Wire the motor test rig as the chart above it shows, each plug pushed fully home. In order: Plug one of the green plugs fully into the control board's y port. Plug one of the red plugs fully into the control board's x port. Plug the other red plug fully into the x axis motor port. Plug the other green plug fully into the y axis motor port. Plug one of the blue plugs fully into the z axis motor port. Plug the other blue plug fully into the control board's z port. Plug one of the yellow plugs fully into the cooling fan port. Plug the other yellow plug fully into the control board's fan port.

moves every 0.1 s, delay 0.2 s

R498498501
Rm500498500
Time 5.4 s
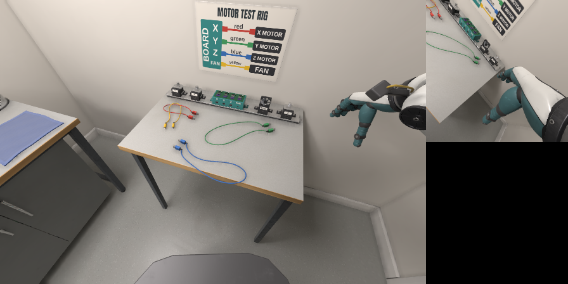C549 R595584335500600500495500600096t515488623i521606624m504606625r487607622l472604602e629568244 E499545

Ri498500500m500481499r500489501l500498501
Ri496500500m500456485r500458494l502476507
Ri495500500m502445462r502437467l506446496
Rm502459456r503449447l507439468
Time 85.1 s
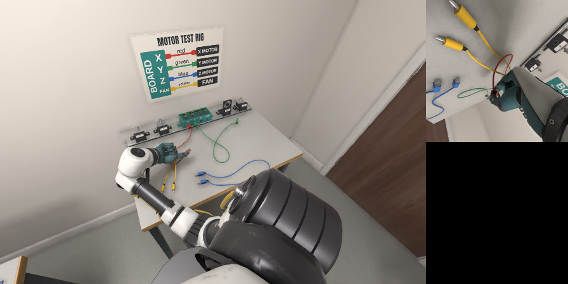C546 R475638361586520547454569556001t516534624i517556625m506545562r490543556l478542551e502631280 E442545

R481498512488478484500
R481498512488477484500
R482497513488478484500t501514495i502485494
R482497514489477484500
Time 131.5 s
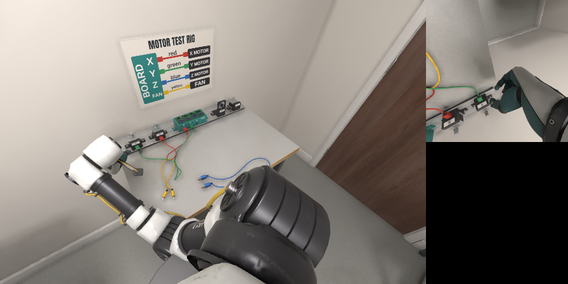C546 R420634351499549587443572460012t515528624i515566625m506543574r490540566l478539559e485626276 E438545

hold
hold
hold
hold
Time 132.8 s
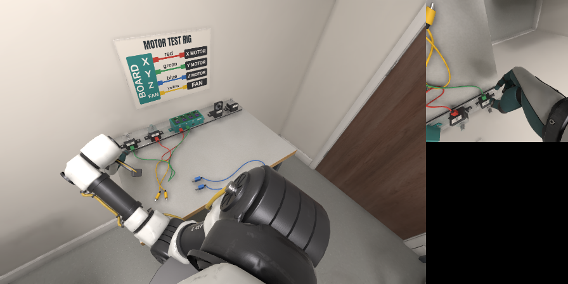C546 R421633349499549587442571459012t515528624i515566625m506543574r490540566l478539559e483626274 E438545

B469469512
B467467513
B465465513
B464463513
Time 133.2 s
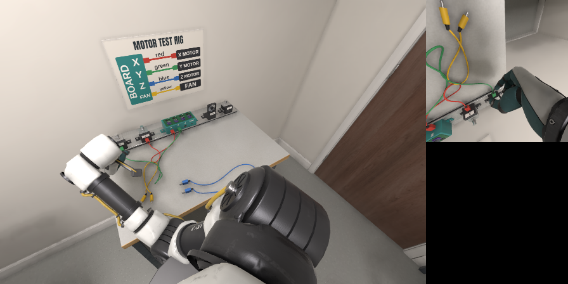C546 R420633349499549587442571459012t515528624i515566625m506543574r490540566l478539559e482626274 E438545

B463462514
B462462514
B461461514
B462462514
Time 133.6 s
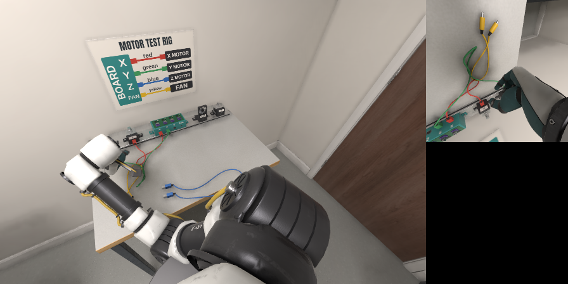C546 R420633349499549587442571459012t515528624i515566625m506543574r490540566l478539559e481626274 E438545

B462461515
B463463514
B464463514
B465465513
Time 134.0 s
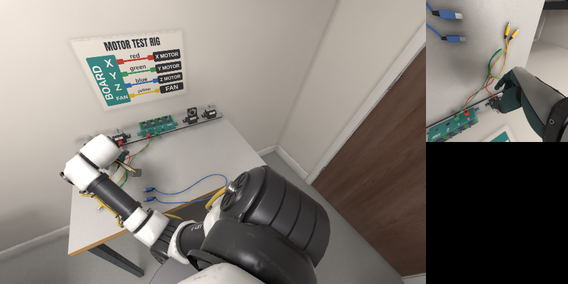C546 R420633349499549587442571459012t515528624i515566625m506543574r490540566l478539559e483626275 E438545

B467467512
B469469511
B472472511
B475475510
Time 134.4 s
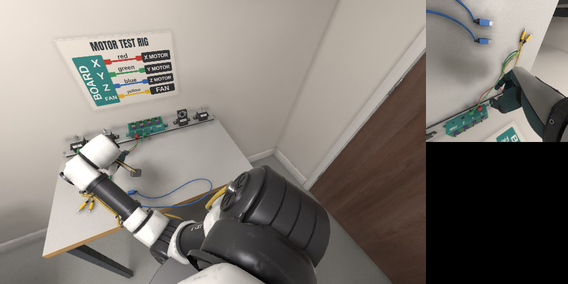C546 R420633349499549587442571459012t515528624i515566625m506543574r490540566l478539559e481626274 E438545

B478478508
B481481507
B485485506
B489489504
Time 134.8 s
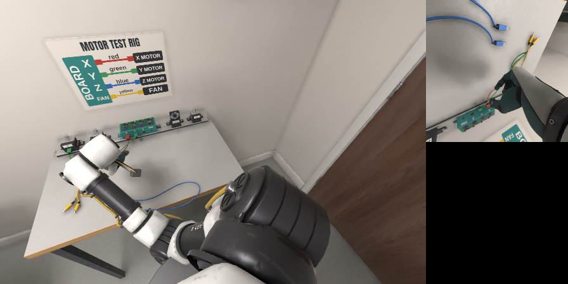C546 R420633349499549587442571459012t515528624i515566625m506543574r490540566l478539559e483626274 E438545

B493493502
B496496501
hold
hold
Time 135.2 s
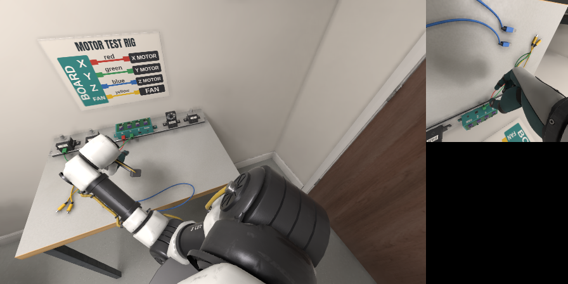C546 R420633349499549587442571459012t515528624i515566625m506543574r490540566l478539559e483626274 E438545

hold
hold
hold
E504500
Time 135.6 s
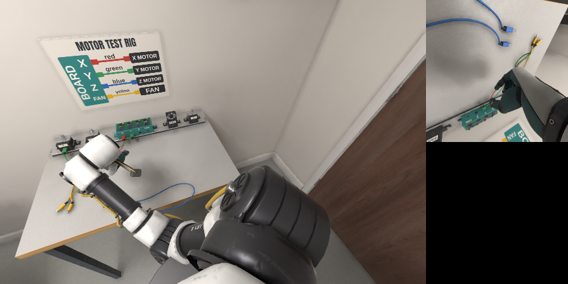C546 R420633349499549587442571459012t515528624i515566625m506543574r490540566l478539559e484626274 E438545

E524500
E554500
E582500
E595500
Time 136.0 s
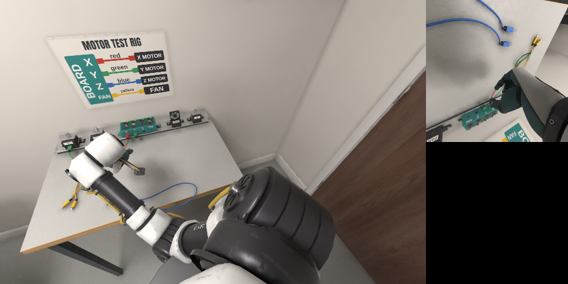C546 R426633353503549587440571462012t515528624i515566625m506543574r490540566l478539559e486626275 E441545

E585500
E557500
hold
hold
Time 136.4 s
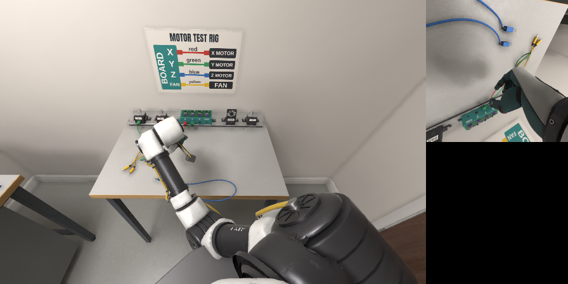C546 R477633373534549580431571486012t515528624i515566625m506543574r490540566l478539559e506626279 E462545

hold
hold
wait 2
R497497494497496503500t500499500i500501500
R494495488494490507500
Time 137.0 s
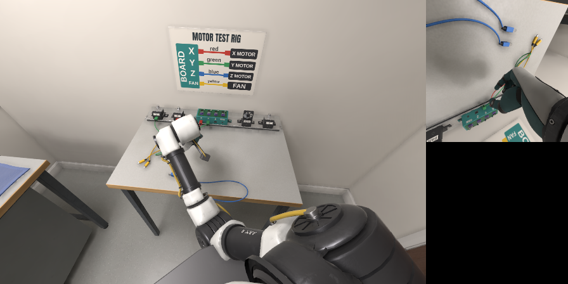C547 R487633374539549578430571490012t515528624i515566625m506543574r490540566l478539559e509626279 E466545

R491493482491485511500
R489493479489481513500
R488493478488479514500
R488493478488478514500
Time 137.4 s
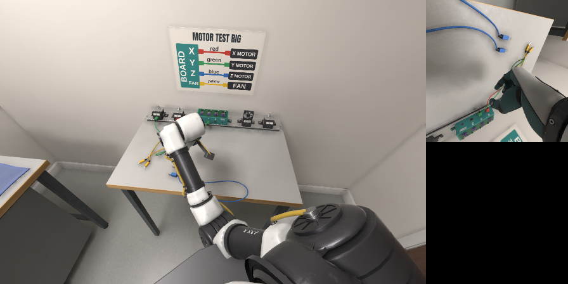C547 R485632371526558577426564478013t514527624i515567625m506543574r490540566l478539559e512626280 E466545

R489493479489478513500
R488494479489478513500
R488494479489477513500
R488494480490477514500
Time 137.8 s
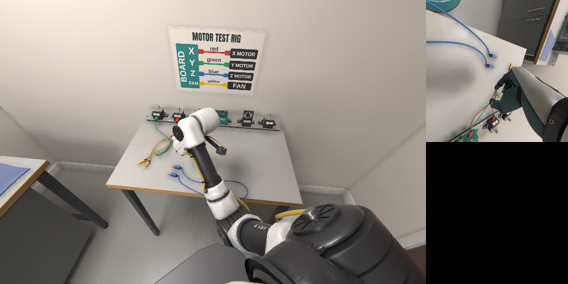C547 R479630362493571570427545448014t514527624i515567625m506543574r490540566l478539559e524628285 E466545

R488495480490477514500
R488496480490476513500
R489497482490476513500
R489498484491477513500
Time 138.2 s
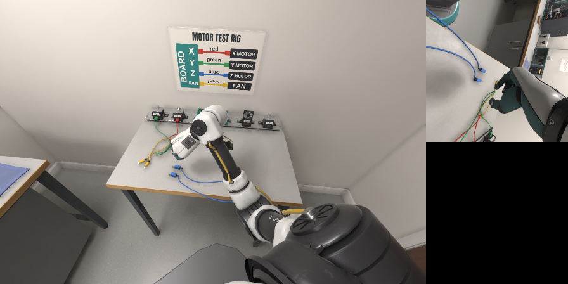C547 R473629354461576553442524423014t514527624i515567625m506543574r490540566l478539559e539626293 E466545

R490503485492480512500
R490508486493482511500
R493518490495489507500
R496524494
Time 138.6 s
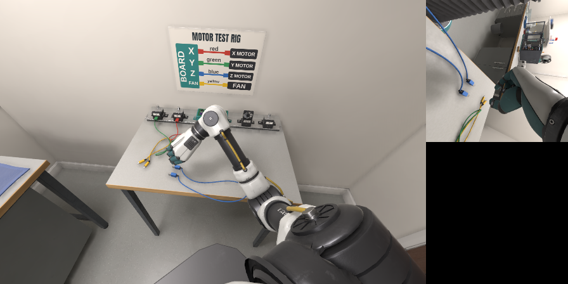C547 R468629346437572528466506406014t514527624i515567625m506543574r490540566l478539559e545622298 E466545

R498519497
hold
hold
hold
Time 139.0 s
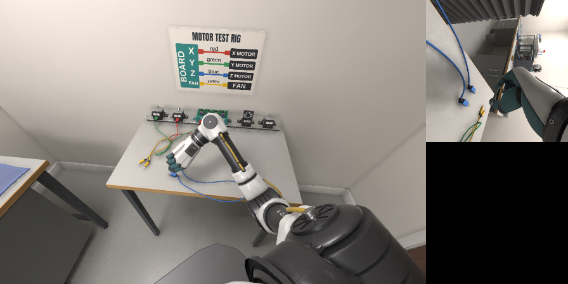C547 R466637343430569518475500403014t514527624i515567625m506543574r490540566l478539559e545623296 E466545

hold
R501515499500499500500
R501530500
R501536499500498500500
R500529500
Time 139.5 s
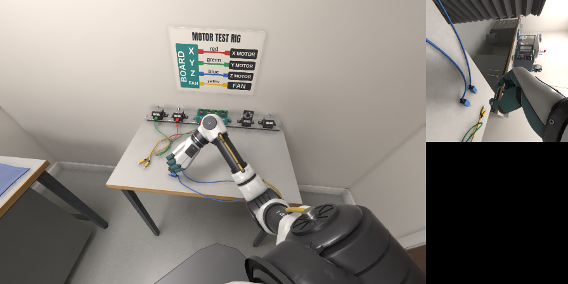C547 R466639344430569518475500403014t514527624i515567625m506543574r490540566l478539559e544624296 E466545

R500523499
R500517499
R500510499
hold
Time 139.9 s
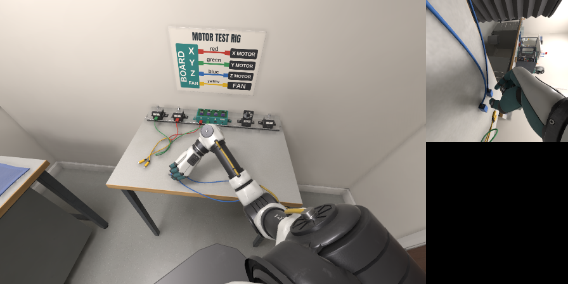C547 R467652344430569516477500403014t514527624i515567625m506543574r490540566l478539559e542625293 E466545

hold
hold
hold
Rt501505500i500496500
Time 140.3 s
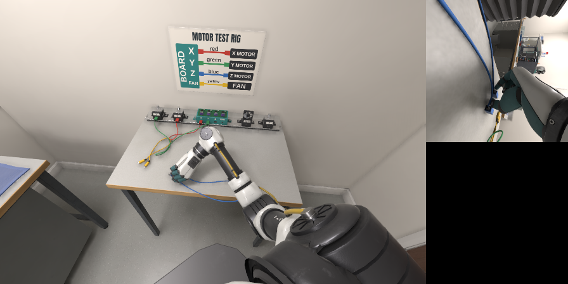C547 R467655344430569517477500403014t514527624i515567625m506543574r490540566l478539559e542626292 E466545

hold
Rt500505500i500496500
Rt500504500i500496500
Rt500504500i500496500
Rt500504500i500495500
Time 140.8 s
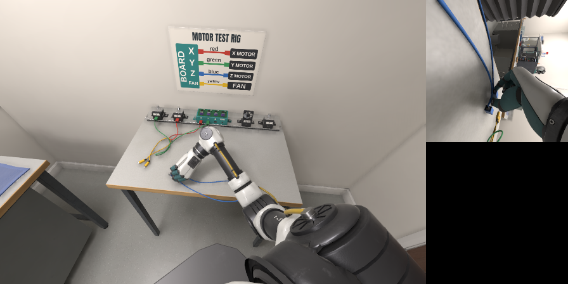C547 R467655344430569517477500403008t515531624i515564625m506543574r490540566l478539559e542626292 E466545

Rt500504500i501495500
Rt500502500i500499500
Rt500504499i500496499m500500499r500500499l501500500
Rt501508497i501492497m500500497r500500497l501500498
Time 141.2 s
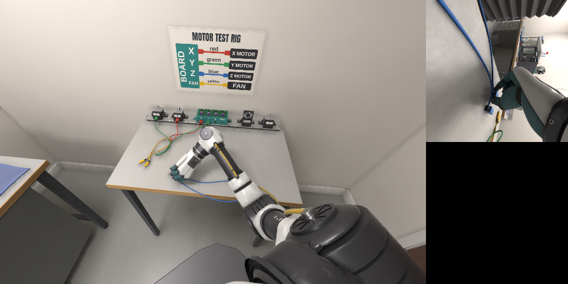C547 R467655344430569517477500403002t515535624i516560626m506543574r490540566l478539559e542626292 E466545

Rt501510496i502489496
Rm500500497r500500497l501500497
Rt501511497i502490497m500500497r500500497
Rm500500497r500500497l500500498
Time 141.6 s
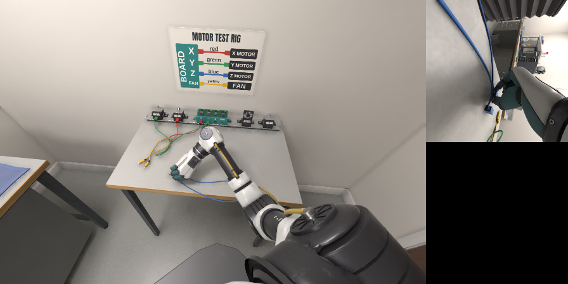C547 R467655344430569517477500403000t515536624i516558625m506544572r490540564l479540557e542626292 E466545

Rm500500497r500500497l500500498
hold
Rm500500497r500501497l500501498
hold
Ri501489496m500500497r500501498l500501498
hold
Rm500501497r500501499l500501498
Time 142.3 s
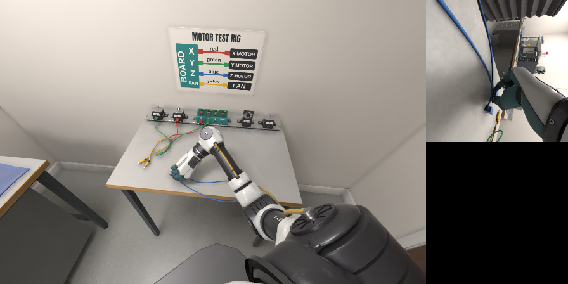C547 R467655344430569517477500403000t515536624i516558626m506544566r490540558l479540553e542626292 E466545

hold
hold
R499494498t502514495i502486495r499501499
R500488498t502515495i503485495
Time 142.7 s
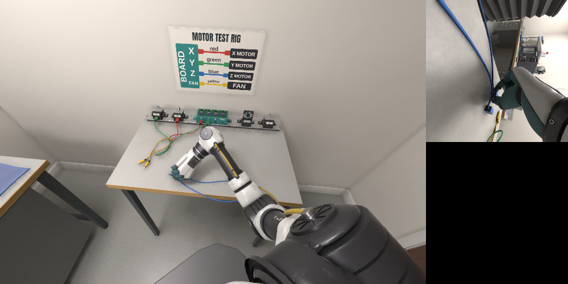C547 R467655344430569517477500403000t515536624i516558625m506545563r490541557l478542551e542626292 E466545

R501481500t502516494r499501499
R505478502501501499500i503485494r500501499
R516479507503506493500
R528482512505511486500
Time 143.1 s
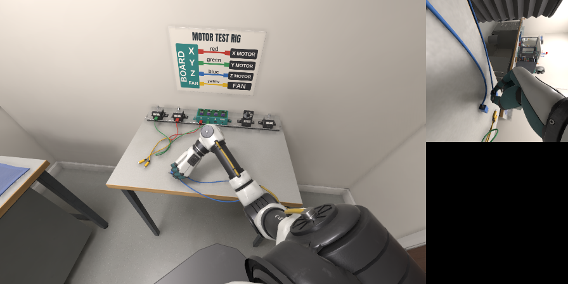C547 R467650344430569517477500403000t515537624i517558626m506545563r490542556l478542551e543625293 E466545

R538487516507515481500
R543490519508516480500
R545492521509516479500
R546492522509517478500
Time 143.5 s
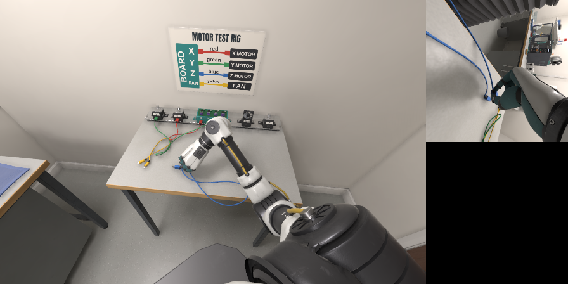C547 R479645350448579532463513408000t515537624i517558625m506545563r490543556l478542551e549624295 E466545

R545493522510517478500
R545493522510516479500
R546494522511515479500t502514495
R546494522511515478500
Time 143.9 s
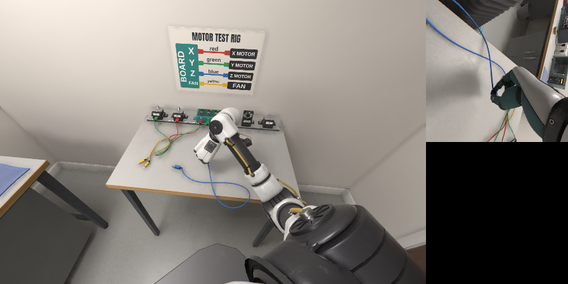C547 R498643360481584551451537421000t515537624i517558625m506545563r490543556l478542551e555622296 E466545

R545494522511515478500
R545494523511514478500
R546495523512514478500
R546496523513513478500
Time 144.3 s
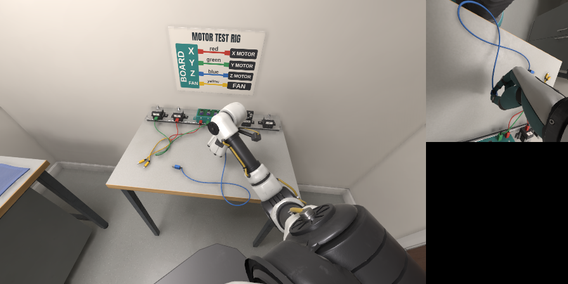C547 R518640371516576563451562439000t516537624i517558625m506545563r490543556l478542551e555622296 E466545

R546496523513512478500
R546496523513511478500
R547497524513511477500
R547497524514510477500t503514495
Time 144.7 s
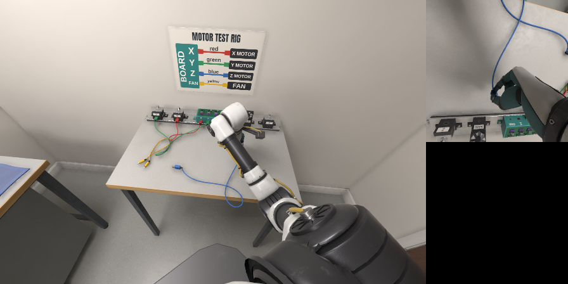C547 R538638381546555569463583459000t516537624i517558625m506545563r490543556l478542551e553622296 E466545

R547498524514509477500
R546499524513508478500
R538505525511506483500
R526511525508503488500
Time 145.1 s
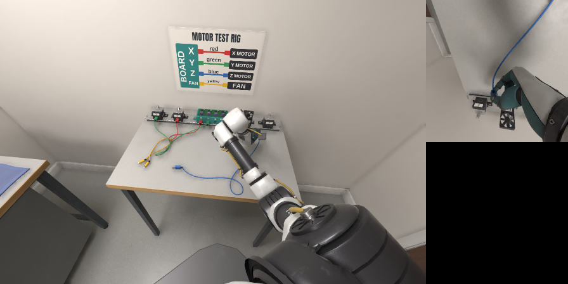C547 R557636391568524569486597480000t516537624i517558625m506545563r490543556l478542551e553622297 E466545

R513516523504501494500
R505519520
R501517517
R500514513
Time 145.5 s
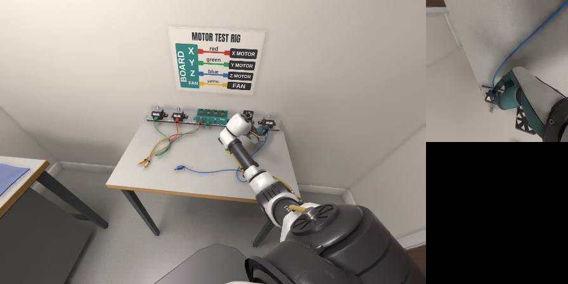C547 R567640401574508567499599490000t516537624i517558625m506545563r490543556l478542551e551620300 E466545

R500506507
hold
R500498499
hold
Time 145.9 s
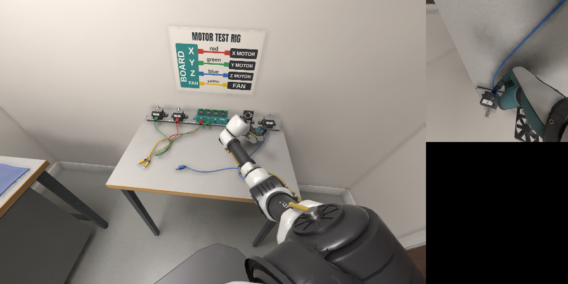C547 R567646406574508567499599490000t516537624i517558625m506545563r490543556l478542551e547618303 E466545

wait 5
R500497499
hold
hold
hold
R509501500501500501500
R518504501502499503500
R520505503502499504500
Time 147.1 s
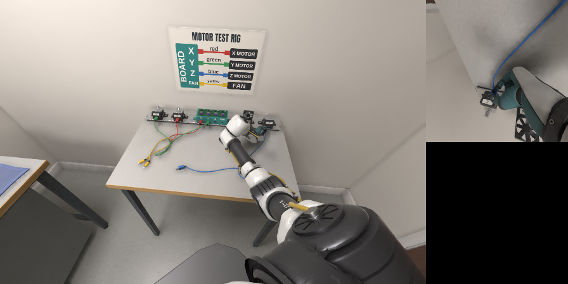C547 R567645406574508567498599490000t516537624i517558625m506545563r490543556l478542551e547618303 E466545

R513503504502499503500
R506501503
R501499501
hold
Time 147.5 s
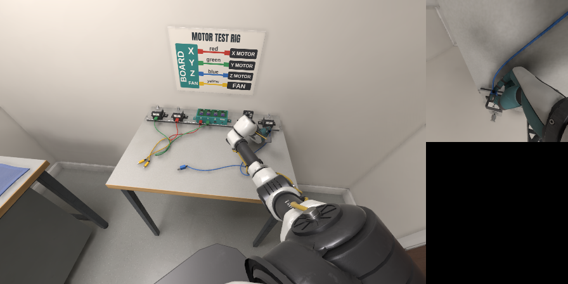C547 R574648408573509568494600492000t516537624i517558625m506545563r490543556l478542551e551617303 E466545

hold
hold
R500499500t503515495i502484494
R500499502t503516494i502483493
R500499503
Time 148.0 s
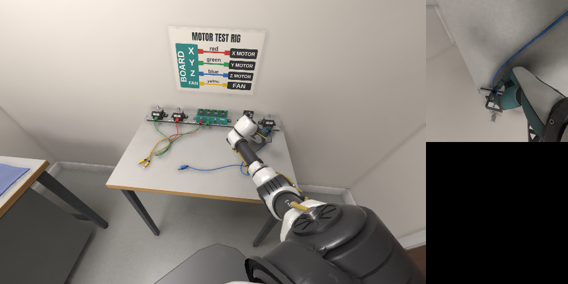C547 R574648409573509568494600492000t517537624i517558625m506545563r490543556l478542551e552617304 E466545

R500498503
R500498502
R500497503
R500497503500499500500
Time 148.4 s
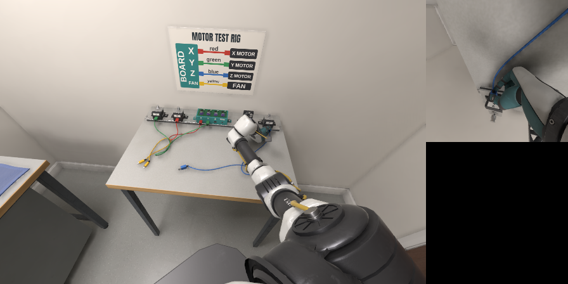C547 R574648410573509568494600492000t517537624i517558625m506545563r490543556l478542551e551616305 E466545

R501497504
hold
R501497503t499516495
R501497503
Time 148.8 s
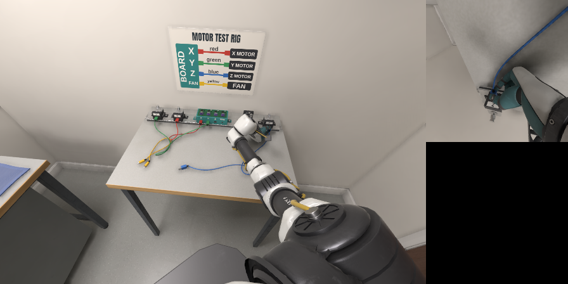C546 R574649411572510568494599492000t519537624i517558625m506545563r490543556l478542551e550615306 E466545

hold
hold
R501497500t498514495i502485495
R500497497t497513495i501486495
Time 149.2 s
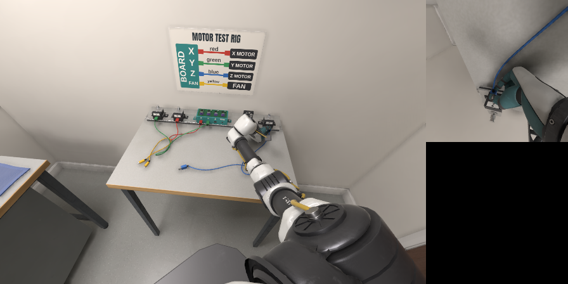C546 R574649411572510568494599492000t519537624i517558625m506545563r490543556l478542551e550615307 E466545

R500497494t497512495
R500498492t498511496i501486495
Rt500511496i502487495
Ri502488496
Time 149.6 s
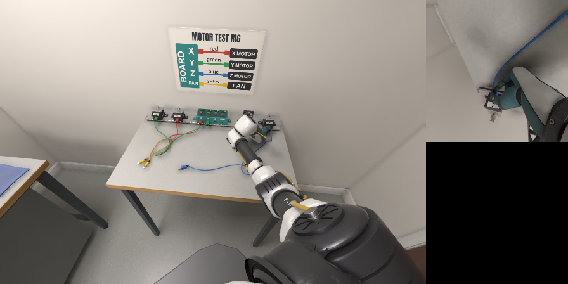C547 R574648410572510569494600492000t516537624i516558625m506545563r490543556l478542551e551616305 E466545

hold
hold
hold
R500497500t501515495i503484494
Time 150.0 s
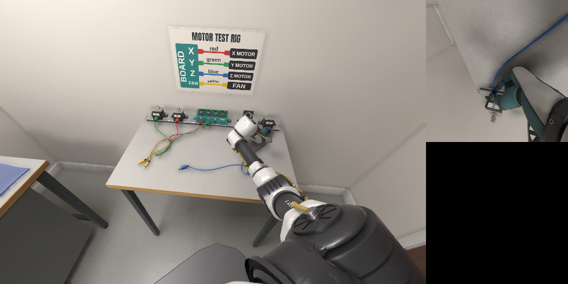C547 R574648409572510569494600492000t516537624i516558625m506545563r490543556l478542551e552617304 E466545

R499496501t501516495i503483494
R499496503i503483493
R500497503t501516494
R500498503
R500498503
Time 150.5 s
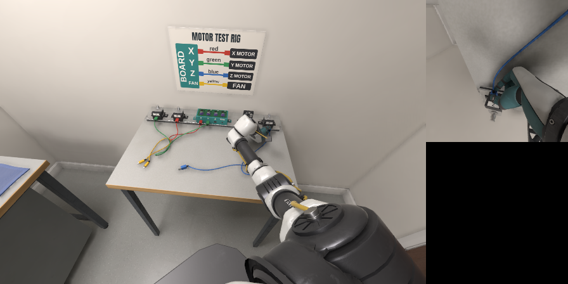C547 R574648410572510569494600492000t516537624i516558625m506545563r490543556l478542551e551616305 E466545

R500497503
R500497503
R500497503
R500498503
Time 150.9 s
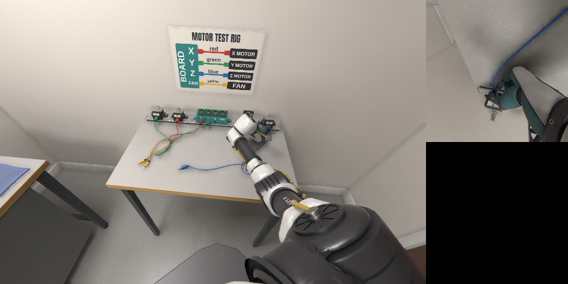C547 R574648411572510568494599492000t516537624i516558625m506545563r490543556l478542551e550615306 E466545

hold
hold
hold
R500497503500500500500t502518493i503482493
